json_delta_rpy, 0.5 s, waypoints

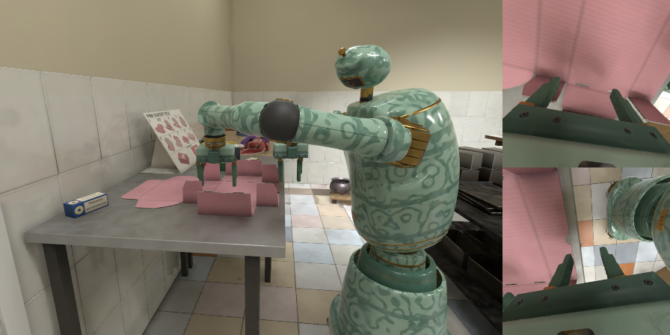R 394 27 865, -2 -1 -100, -99 -14 2, 50. L 623 112 868, -2 -8 -100, -100 -4 2, 95. Base. Camera 427 942 1131, 10 -96 -25, -99 -11 0

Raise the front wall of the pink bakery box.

{"right": {"position": {"x": -6.1, "y": 13.7, "z": -30.7}, "rotation": {"roll": 0.2, "pitch": 1.4, "yaw": -7.8}}, "left": {"position": {"x": 2.7, "y": 1.5, "z": -36.3}, "rotation": {"roll": -0.3, "pitch": -0.4, "yaw": -2.5}}}
